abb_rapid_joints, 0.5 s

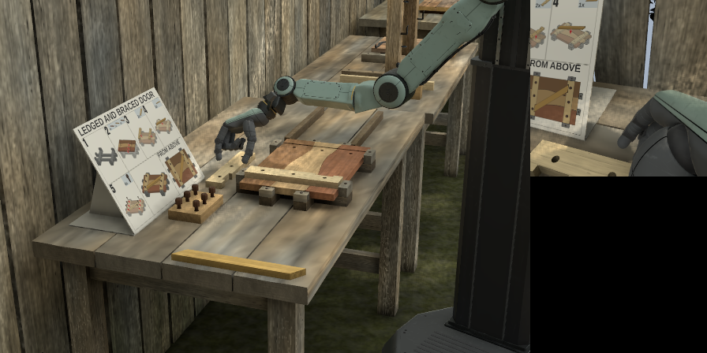R joints 79 34 55 41 -57 -9, 379 -653 48, 54 19 -82, 34 -94 0, 41, tips 20 15 149, 19 97 150, 8 53 89, -13 48 80. Torso joints 670. Base. Camera 2073 911 870, -71 -60 -36, -64 77 -1
MoveAbsJ [78.7,34.0,54.7,40.7,-57.1,-9.4], vmax, fine, tool0;
g_MoveTo 41.4;
Set_thumb [19.7,14.7,148.8];
Set_index [19.1,97.5,150.0];
Set_middle [8.3,52.9,89.0];
Set_ring [-13.3,48.2,79.7];
Set_torso [669.6];
Set_base [0.0,0.0,0.0];

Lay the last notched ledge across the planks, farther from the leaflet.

MoveAbsJ [78.7,34.9,49.5,42.6,-53.8,-12.9], vmax, fine, tool0;
g_MoveTo 40.6;
Set_thumb [19.7,15.8,148.8];
Set_index [19.6,96.5,150.0];
Set_middle [8.3,52.9,89.2];
Set_ring [-13.3,48.2,79.8];
Set_base [-0.1,0.0,0.0];
